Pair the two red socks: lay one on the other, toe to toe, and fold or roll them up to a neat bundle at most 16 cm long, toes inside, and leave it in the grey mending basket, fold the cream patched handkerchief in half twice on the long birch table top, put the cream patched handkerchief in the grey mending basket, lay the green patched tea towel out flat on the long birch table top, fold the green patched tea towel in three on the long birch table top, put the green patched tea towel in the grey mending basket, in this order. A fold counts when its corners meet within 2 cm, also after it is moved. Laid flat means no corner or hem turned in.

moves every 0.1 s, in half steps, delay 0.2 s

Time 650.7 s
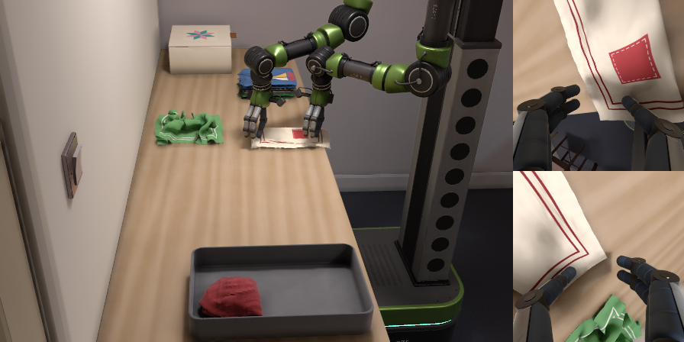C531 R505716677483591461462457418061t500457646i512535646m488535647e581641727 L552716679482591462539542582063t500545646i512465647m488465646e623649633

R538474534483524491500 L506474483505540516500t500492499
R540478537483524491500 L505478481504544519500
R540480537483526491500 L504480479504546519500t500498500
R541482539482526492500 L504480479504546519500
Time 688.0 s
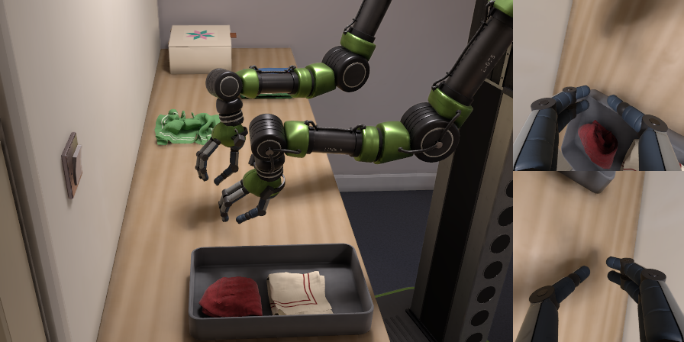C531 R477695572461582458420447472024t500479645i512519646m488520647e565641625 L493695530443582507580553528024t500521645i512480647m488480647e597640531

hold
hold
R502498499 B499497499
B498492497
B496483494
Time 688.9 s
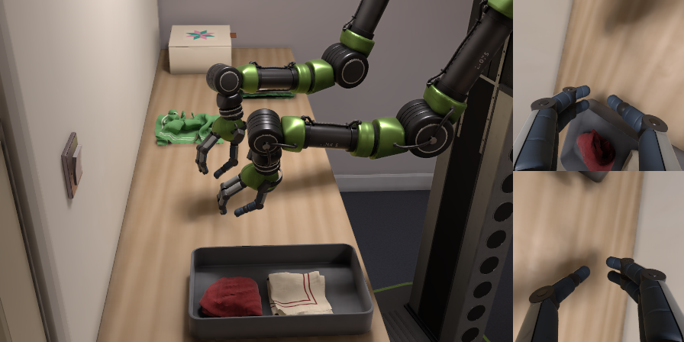C531 R476694583460582459419447473024t500479645i512519646m488520647e565641632 L491695540443582509580553527024t500521645i512480647m488480647e595640538

B486444480
B485439478
B484436476
B484434475
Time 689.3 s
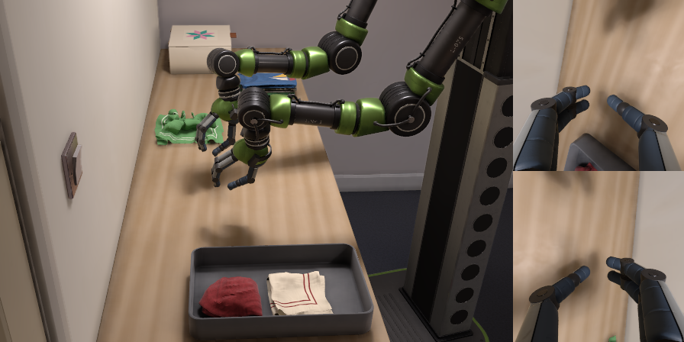C531 R474695614458582461418447478024t500479645i512519646m488520647e565641657 L486695571444582512582553522024t500521645i512480647m488480647e590640561

B483432475
B483431475
B483432475
B484435476
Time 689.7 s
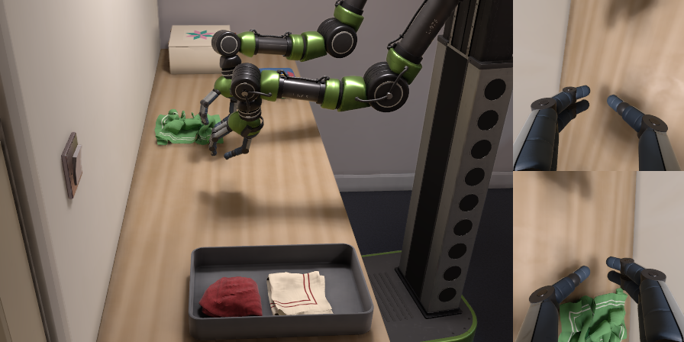C531 R473695655455582464417447484024t500479645i512519646m488520647e567641690 L482695610445582516583553516024t500521645i512480647m488480647e586640592

B485439477
B487444479
B488450481
B490456484
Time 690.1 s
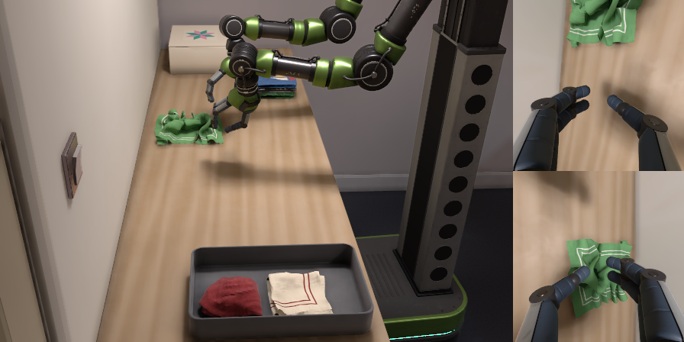C531 R475695694453582467416447490024t500479645i512519646m488520647e571641723 L481695649446582519584553510024t500521645i512480647m488480647e583640624

B491464487
B493472490
B495481493
B498490496
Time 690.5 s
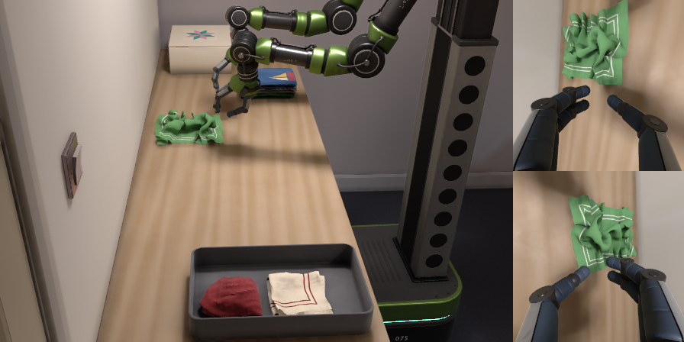C531 R478695719451582469415447493024t500479645i512519646m488520647e575641745 L482695674447582521584553506024t500521645i512480647m488480647e582640646

hold
hold
hold
hold
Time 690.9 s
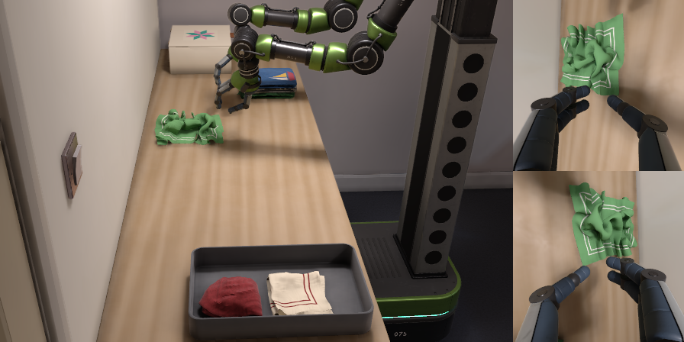C531 R478694724451582470415447494024t500479645i512519646m488520647e577641751 L482695679447582522584553506024t500521645i512480647m488480647e582640652

hold
hold
hold
R502500499
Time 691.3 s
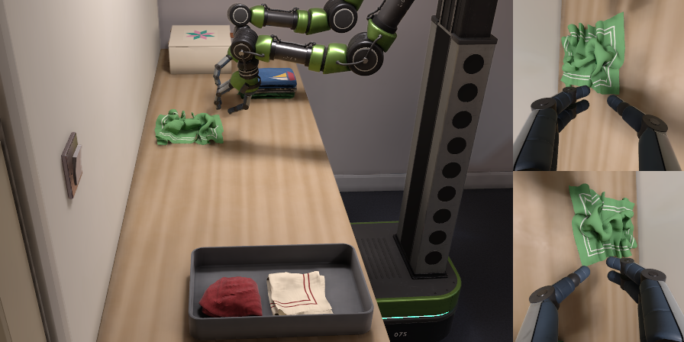C531 R478694724451582470415447494024t500479645i512519646m488520647e577641751 L482695679447582522584553506024t500521645i512480647m488480647e582640652

hold
hold
hold
hold
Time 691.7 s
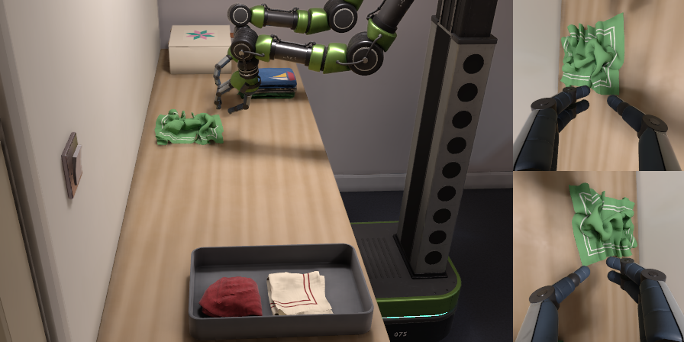C531 R478695724451582470415447494024t500479645i512519646m488520647e577641751 L482695679447582522584553506024t500521645i512480647m488480647e582640652

R497510499 L497510502
R488524495502500499500 L489524502499498498500
R474548492502502496500 L478548501
R461568488504502495500 L467568503496498498500
R453584486505504493500 L460584503495498496500
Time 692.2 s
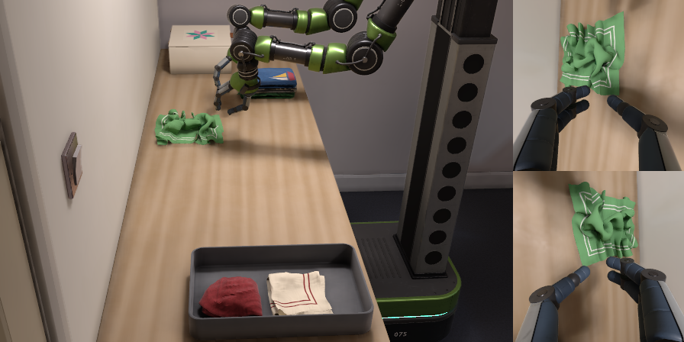C531 R478696724451582470415447494024t500479645i512519646m488520647e576641751 L481696679447582522585553506024t500521645i512480647m488480647e581640652

R453588486506504494500 L458588504495496496500
R458584487507504496500 L463584503
R466574490 L471574503497496499500
R482554492503502501500 L485554502498498504500
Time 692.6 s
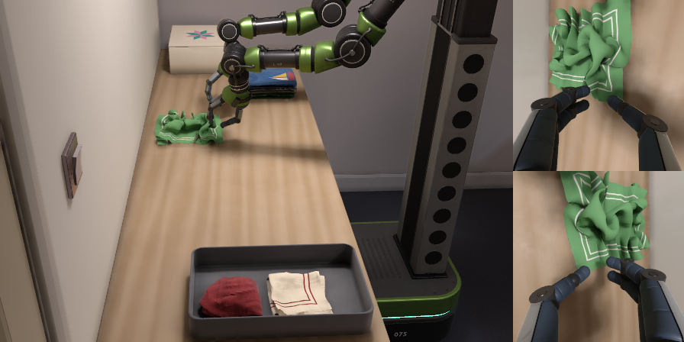C531 R470709722454585473413451494024t500479645i512519646m488520647e564635749 L474709679449584519586551506024t500521645i512480647m488480647e572634654

R495534496502502503500 L497534499
R509516499 L509516495
R519506501t500498501 L519506489499500498500
R536506502501500497500 L537506476500500493500t500503501
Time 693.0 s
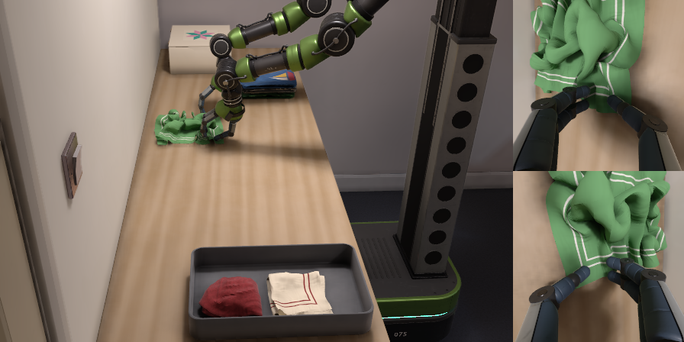C531 R465720720454585476413451494022t500481645i512519646m488520647e553627746 L470720680448583518585552507023t500520645i512480647m488480647e562628656

R555504503500500493500t500495502 L557504462500500488500
R575504502t500494502 L576504449t500506502
R589502502t500492503 L589502441500500493500t500507502
R596502502t500491503 L596502442500502496500t500508502
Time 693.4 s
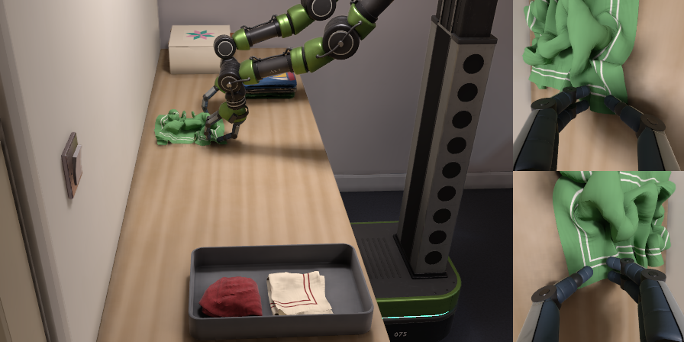C531 R469721720454585476413451494019t500484644i512519646m488520647e558631746 L474721677450585518586550507020t500517644i512480647m488480647e566631654

R598504498499498498500t500490503 L599502443t500509503
R600504493t500490503 L598504450t500509503
R602506485 L598504454t500509503
R605506478t500489503 L600506461t500510502
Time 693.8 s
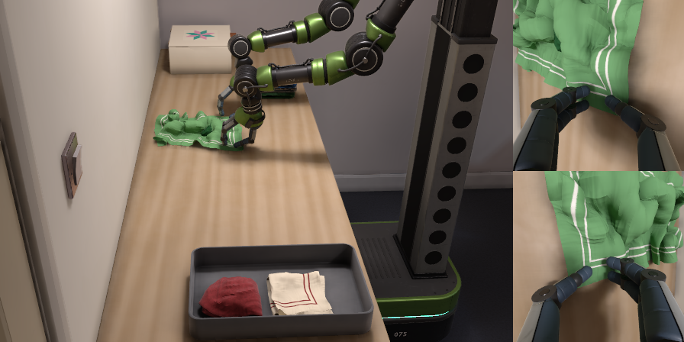C531 R483721720455586476412452494020t500482645i512519646m488520647e575640749 L489721667452586518588548506021t500518644i512480647m488480647e583641649

R608506472 L602506464
R609506469t500488502 L603506466t500511502
R609506469t500487502 L604504467
R607506470 L604504467t500512503
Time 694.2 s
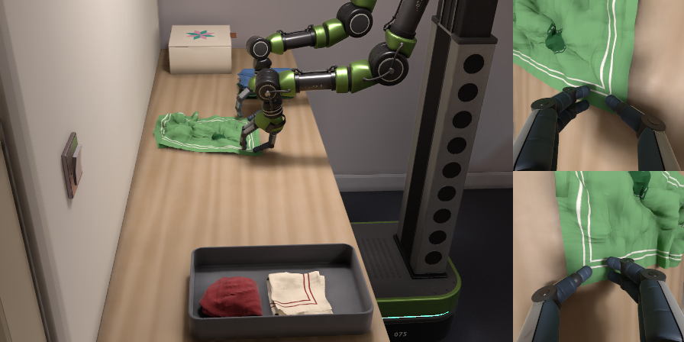C531 R500721717455586476412453494021t500482645i512519646m488520647e591646751 L504721660452586518588548506021t500518645i512480647m488480647e600646647

R607506470t500487503 L606506468t500512503
R607506470 L605506466t500512503
R607506470t500487503 L606506468
R607508470 L606506468t500513503
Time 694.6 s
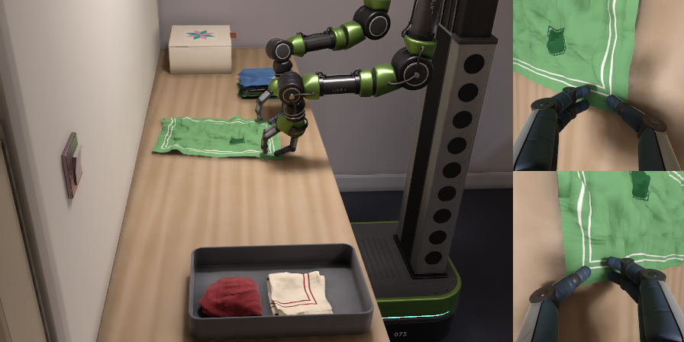C531 R517720712455586476412453494022t500480645i512519646m488520647e606648754 L521721655452586518588548506022t500519645i512480647m488480647e617648646

R603508470t500487503 L603506470
R590508475 L591506473t500514503
R571506482t500486503 L573504478
R548496491 L548494486t500514503
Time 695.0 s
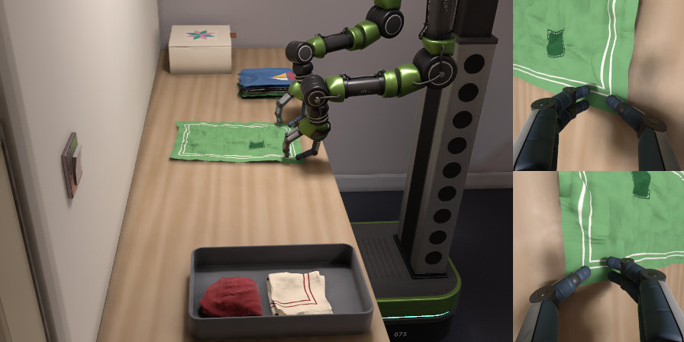C531 R533720706455586476412453494023t500480645i512519646m488520647e617648759 L537721650452586518588548506022t500519645i512480647m488480647e633648647

R525482495t500486504 L526482494t500515503
R503462498500502500500t500487503 L503460498497498499500
R482442497t500491502 L484440500497496502500t500509502
R458422495501504502500t500502500 L457422502495496507500t500497500
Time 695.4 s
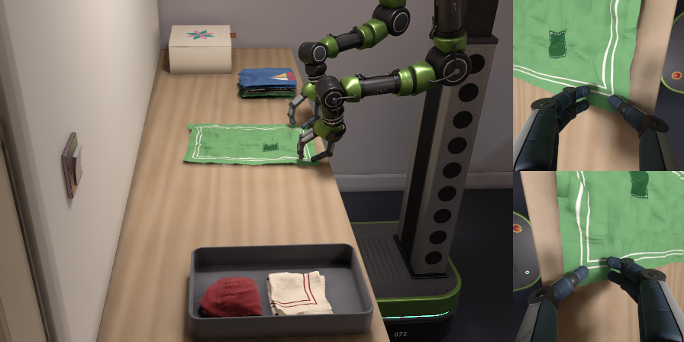C531 R542719704455586476412453494028t500475646i512519646m488520647e623648763 L546719647452586518588547506028t500525646i512480647m488480647e641646649

R437412491502506503500t500510498 L437412502494494510500t500490498
R421408488500508504500t500511497 L420408502493494511500t500489498
R410406485501510506500t500508498 L410406501493492511500t500492498
R409408486501510506500 L409408502491492512500
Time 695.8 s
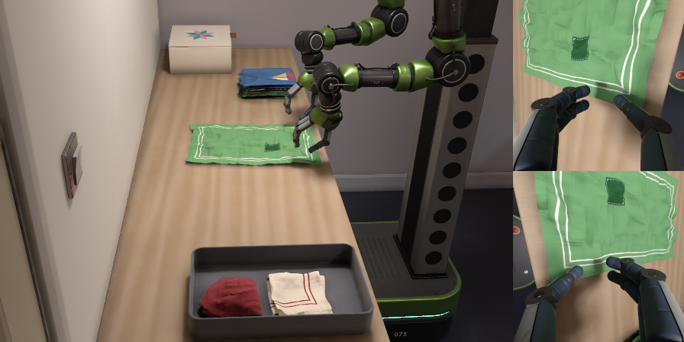C531 R537708703454586477412452495032t500471648i512519646m488520647e620648761 L541708647450585515586550507032t500529647i512480647m488480647e639647648

R414412488501508506500 L414414504491492512500
R432428491502508503500 L432430503493494511500
R452448493 L453448502495496507500
R475470496 L476470502
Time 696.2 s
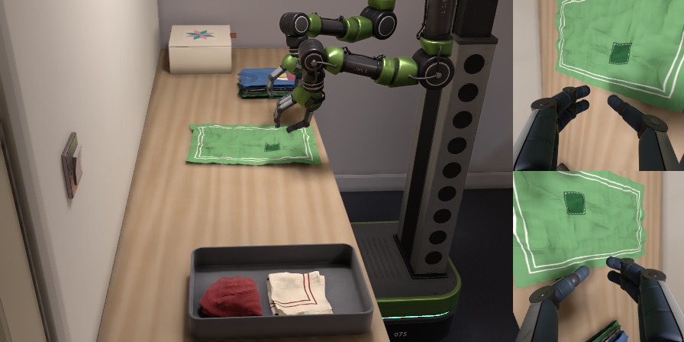C531 R521693700450585480414449500025t500478646i512519646m488520647e608648754 L525693647443582508582556508025t500522646i512480647m488480647e627648646

hold
hold
hold
hold
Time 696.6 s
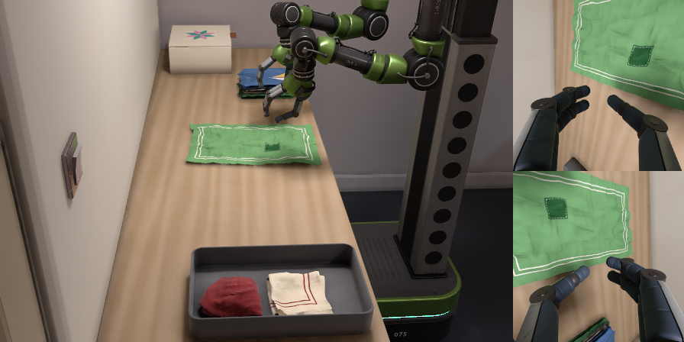C531 R515686699450584482414449501024t500478646i512519646m488520647e602648750 L518686647441580505581559508025t500521646i512480647m488480647e622649646

R505508501t500492500i500509500m500508500 L504506500t500508500i500492500m500492500
R513516502502500499500t500484500i500517500m500517500 L510516501499498498500t500517500i500483500m500483500
R521530504504500500500t500485500i500516500 L519530501497498495500
R529540506506500499500 L526542501496498493500
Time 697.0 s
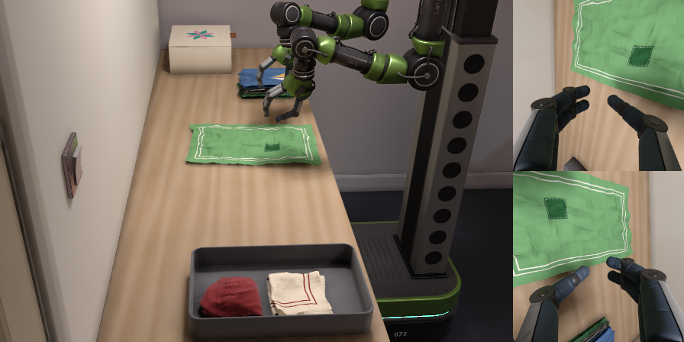C531 R515686699450584482414449501027t500477646i512521646m488521647e602648750 L518686647441580505580559508027t500523646i512479647m488479647e622649646

R535550508507500496500 L532550502497500490500
R537556508509500495500 L534554503497500490500t500501500
R537558508510500494500 L534556503496500489500
R539558507510500494500 L533558501496498489500
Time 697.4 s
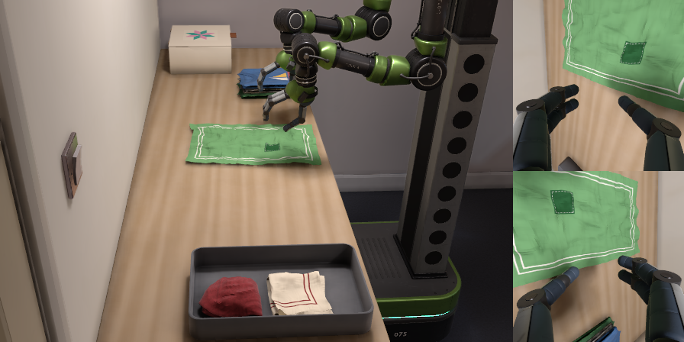C531 R519692700450585484413450500056t500463646i512536646m488536647e605648752 L522692647444583503583556508057t500538646i512463647m488463647e624648646

R539558507509500495500 L535558500496498489500
R540558509509500495500 L535558500497498490500
R537558508509500495500 L535556500495498491500
R537558508509500495500 L534556503494498490500
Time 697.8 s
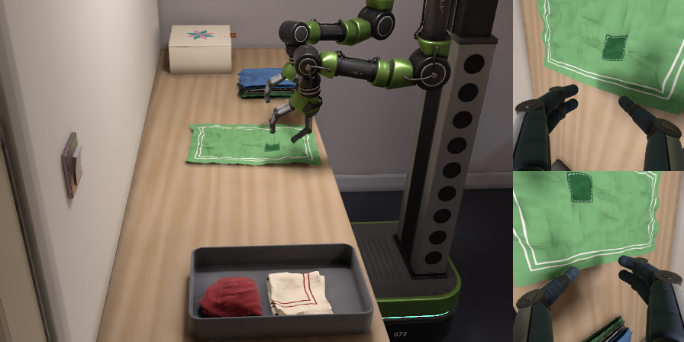C531 R525702702453588490412453497057t500462646i512537646m488537647e608648753 L528702647449586501586550507058t500538646i512463647m488463647e627648646

R535556508509500495500 L532556502496500489500
R532554507507500496500 L529554502497500490500
R524544505505500497500 L522544501
R515534503 L514534501498498497500
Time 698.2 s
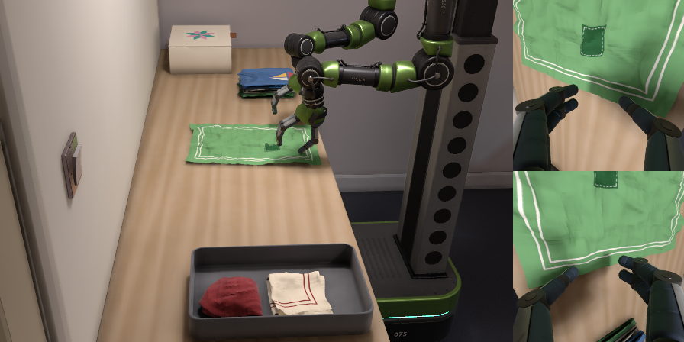C531 R531713703456590494410456495057t500462646i512537646m488537647e610649755 L533712647455589498589546507058t500538646i512463647m488463647e629648646

R510520501 L510520501
R510510501 L510510501
R522508501t500498500 L523508500
R536506502t500496500 L542506501t500504501
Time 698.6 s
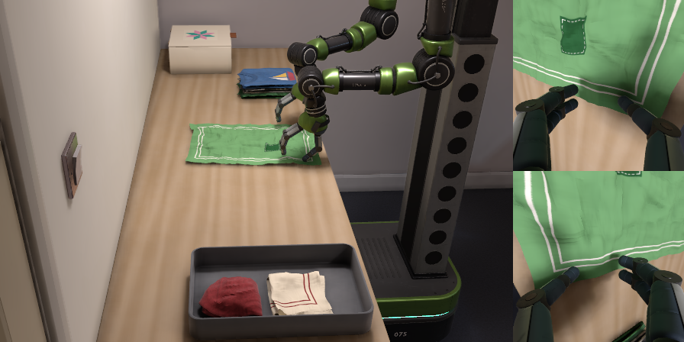C531 R534719704457590497410457494056t500464645i512537646m488537647e611648755 L536719647457590497590543507056t500536645i512463647m488463647e629648646

R552504502t500494500 L558504501t500506501
R558502504t500492501 L568502502t500508501
R548496502t500490501 L557496502t500510501
R532490502t500490501 L538490501t500511501
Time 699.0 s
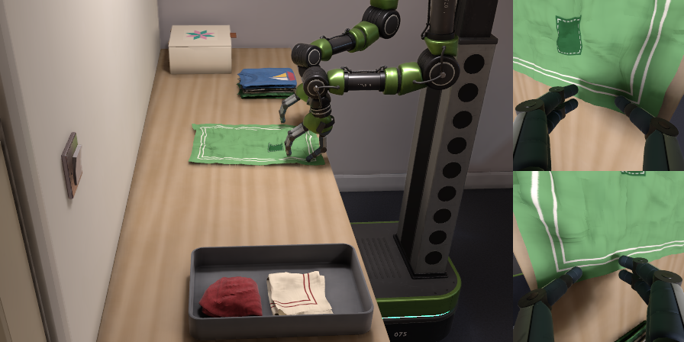C531 R539719704457590497410457494052t500468644i512537646m488537647e614648757 L541719648457590497590543507052t500532645i512463647m488463647e634648646

R519476501501500502500t500491501 L520476502501500502500t500510501
R514464501500500504500t500493501 L514464501500500504500t500508501
R524460502499502514500t500499500 L524460502499500514500t500501500
R541464504498500524500t500504500 L541464504499500526500t500496500
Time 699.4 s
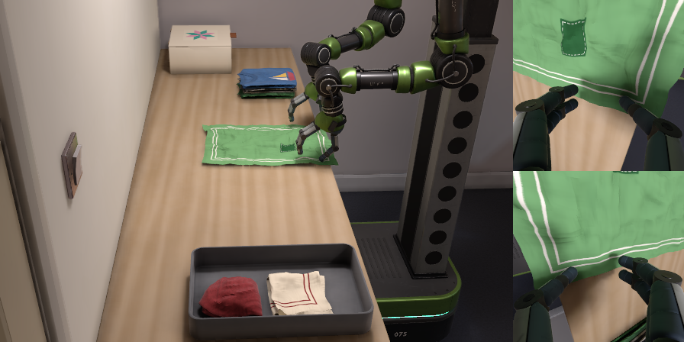C531 R545718704457590497410457494061t500459645i512537646m488537647e618648761 L549718648457590497590543507061t500541646i512463647m488463647e642646645

R560476504498500536500 L560474504498500536500t500495499
R570484505497500543500t500504500 L570484505497500543500
R573498506497500546500 L573498506497500546500t500498500
R569512506496500544500 L570510505496500544500t500499500
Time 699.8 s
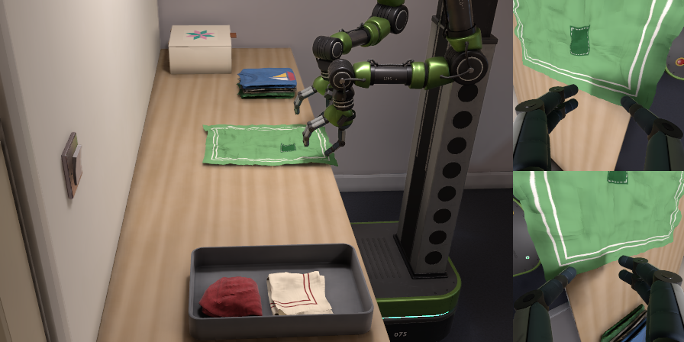C531 R550712704447585497416447494060t500460646i512537646m488537647e624647768 L554712648447585496584553507060t500540646i512463647m488463647e654642644

R556522505495498535500 L558520504498502536500
R540526502496498525500 L540524502499502526500
R522518501 L522518501
R510510501 L510510501500500507500
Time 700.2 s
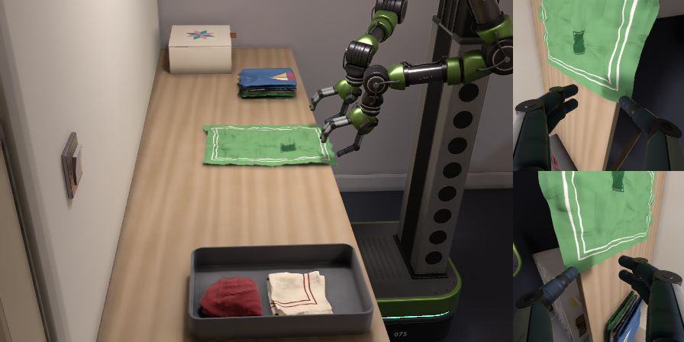C531 R562712705427568495432427495058t500462646i512537646m488537647e625644784 L565712649428569494569573505058t500538646i512463647m488463647e673632636

hold
hold
hold
hold
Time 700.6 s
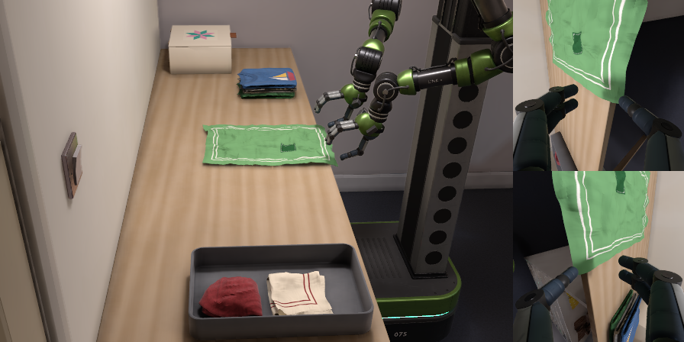C531 R564715705423564494436423496058t500462646i512537646m488537647e623643786 L568714649423564495563577505058t500538645i512463647m488463647e676629632

hold
hold
R498502501 L498502501
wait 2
L500500500
hold
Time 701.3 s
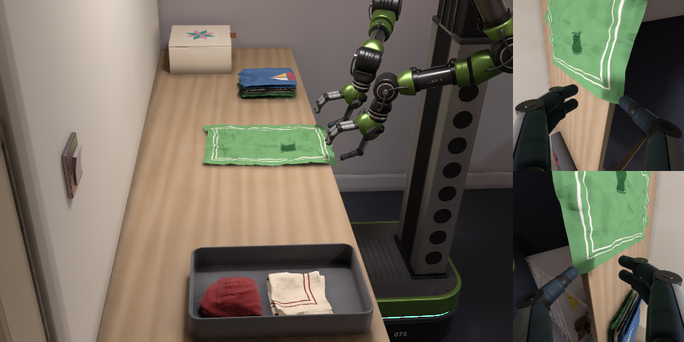C531 R564715705423564494436423496058t500462646i512537646m488537647e623643786 L568715649423564495563577505058t500538645i512463647m488463647e676630632

hold
R507514500 L506516499
R513532502 L511534498
R511556503 L511556498
R501568502 L503568498
R479560500 L482558497
R462540499t500504500i500496500m500496500 L463540496t500496500i500504500m500504500
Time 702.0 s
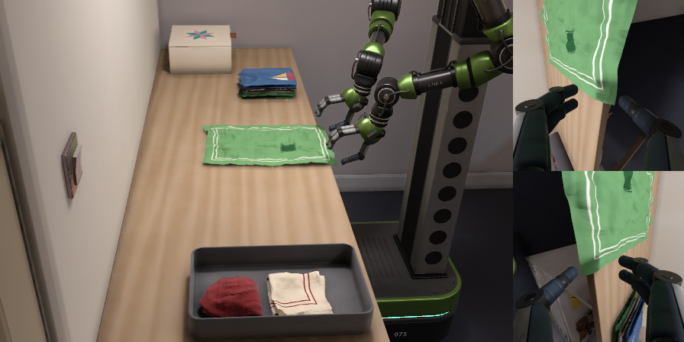C531 R566719706423564494436423496058t500462646i512537646m488537647e622643786 L569719649423564495563577505058t500538645i512463647m488463647e675630632

R458518499t500505500i500495500m500495500 L456518496t500495500i500505500m500505500
R465506500t500505500m500495500 L464506498t500495500i500505500m500505500
R480498498t500505500i500495500m500495500 L481498499t500495500i500505500m500505500
R495496499t500505500i500495500m500495500 L494494501t500495500i500505500m500505500
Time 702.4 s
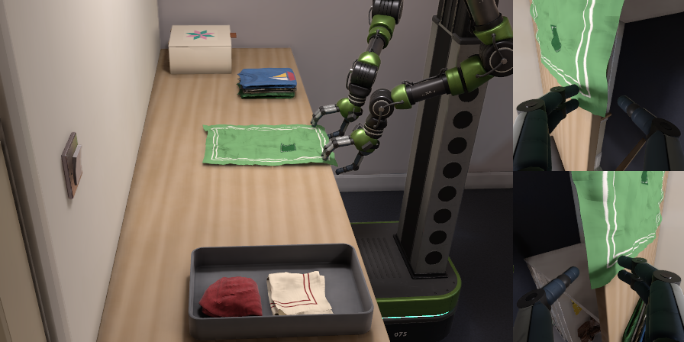C531 R561728706423564495436423496053t500464646i512534646m488534647e623645781 L565727648423563495563577505053t500536646i512465647m488465647e669634637

R503494501t500506500i500495500m500495500 L503494501t500495500i500506500m500505500
R505494501t500506500i500495500m500495500 L504494500t500495500i500506500m500505500
R505494501t500506500i500495500m500495500 L504494500t500495500i500506500m500505500
R504494500t500506500i500495500m500495500 L505494501t500495500i500506500m500505500
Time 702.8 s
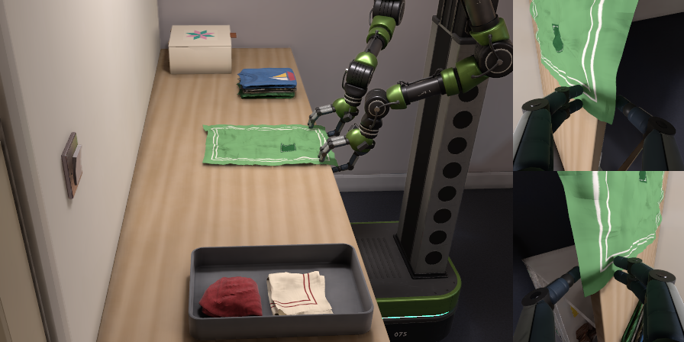C531 R559727705423564494436423496042t500470646i512529646m488529647e623645780 L562727648423564495563577505042t500530646i512471647m488471647e668635638

R504494500t500506500i500495500m500495500 L507494500t500495500i500506500m500505500
R505494501t500506500i500495500m500495500 L507496500t500495500i500506500m500505500
R507496500t500506500i500496500m500495500 L507496500t500495500i500506500m500505500
R507496500t500506500i500495500m500495500 L505496501t500495500i500506500m500505500
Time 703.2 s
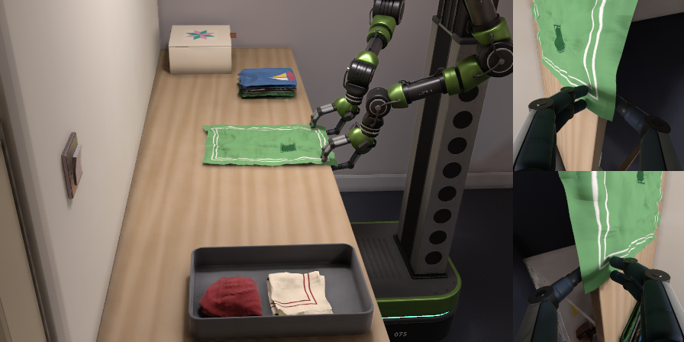C531 R559726705423564494436423496029t500477646i512523646m488523647e623645781 L563726648423564495563577505030t500524646i512478647m488476647e669635638

R506494499t500506500i500496500m500495500 L505494501t500495500i500506500m500505500
R505494501t500506500i500496500m500495500 L504494500t500495500i500506500m500505500
R505494501t500506500i500495500m500494500 L504494500t500495500i500506500m500505500
R505496501t500506500m500494500 L504494500t500495500i500506500m500505500
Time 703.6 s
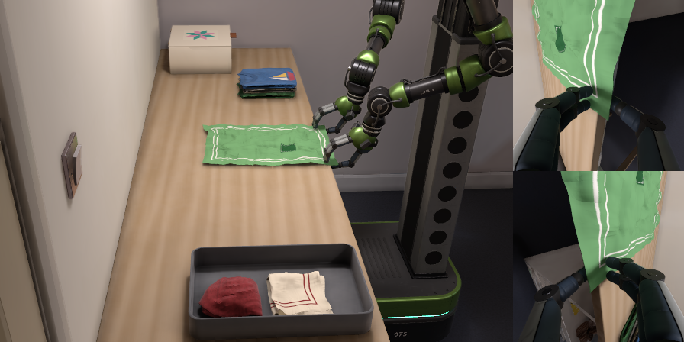C531 R561725705423564494436423496016t500484646i512518646m488518647e623644782 L564725648423564495563577505017t500518646i512485647m488482647e670634637

R505496501t500506500i500495500m500494500 L505494501t500495500i500506500m500506500
R504494500t500506500i500495500m500494500 L505494501t500495500i500506500m500506500
R503490501t500506499i500495500m500494499 L504492500t500495500i500506500m500506500
R497484499t500506499i500495500m500494499 L500484500t500495500i500507499m500506500
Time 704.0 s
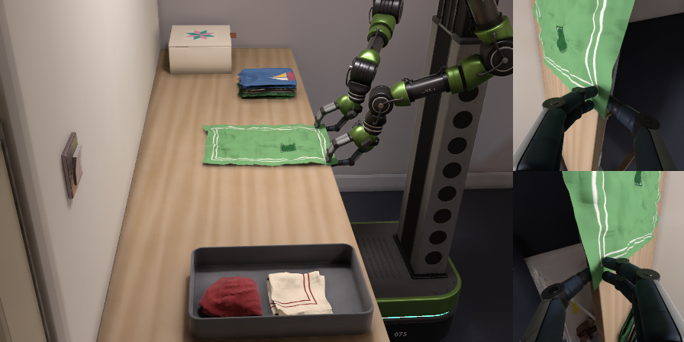C531 R562725705423564494436423496004t500491646i512513646m488511647e623644782 L565724648423564495564577505005t500512646i512491647m488488647e671634637

R484462500501500497500t500501499i500495500m500493499 L483462498501500497500t500494500m500506500
R464438498500500496500i500494500 L464436498500500496500t500494500m500506500
R440416496499502494500i500494500m500494500 L442416496500500493500t500493499m500506499
R424406496500502493500i500493499m500494499 L424406496500500493500t500488494i500511495m500509495
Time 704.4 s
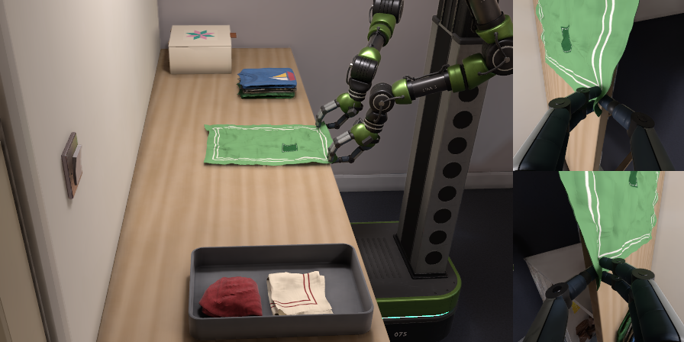C531 R561722706424564494436423495000t500494647i512509647m488507647e624644783 L565722648423564495564577505000t500508646i512496648m488494647e672633637

R409404495500500493500t500504499i500497499m500498499 L407404496500500493500t500479488i500519491m500517491
R400406496500500493500t500514494i500491495m500491495 L399408494500500493500t500472482i500524487m500523487
R395410494501500495500t500523488i500484491m500484491 L395410494500500493500m500522488
R393410495501500495500t500527483i500479488m500479488 L393410495500500493500t500474484
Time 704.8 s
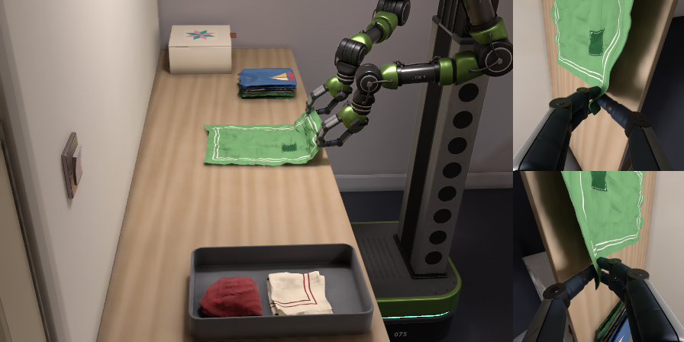C531 R550707705426567494433426496000t500491647i512505648m488504648e627645778 L554707648426567495567574505000t500506646i512496648m488496647e667637642

R393410495501500495500 L393410495499500494500
R393410495501500495500 L393412495499500494500
R393412495501502495500t500523486 L393414495500500496500
R391416496500502496500t500523486 L391416496501500495500
